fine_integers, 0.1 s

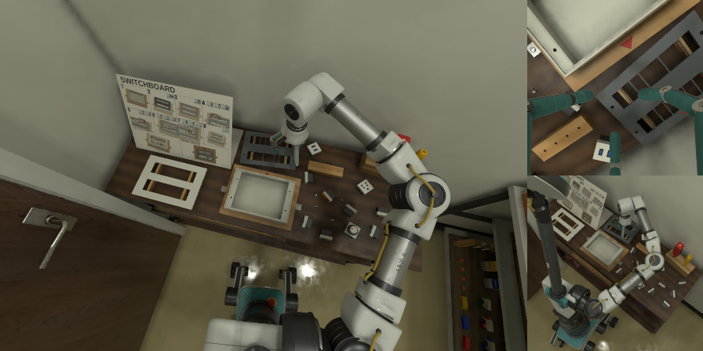R 649 -59 109, 0 0 -100, 96 27 0, 67, tips 0 -39 199, 36 20 200, -35 20 200. Base. Camera 273 -1 862, 36 4 -93, 9 -100 0
64868,-5928,10866,19029,24994,-4,6736,0,-3924,19947,3566,2033,19990,-3462,1995,19968,0,0,0

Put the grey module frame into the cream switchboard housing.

65965,-4722,10742,19686,24499,-3,5923,0,-3424,19847,3066,1733,19890,-2962,1695,19868,1,1,0
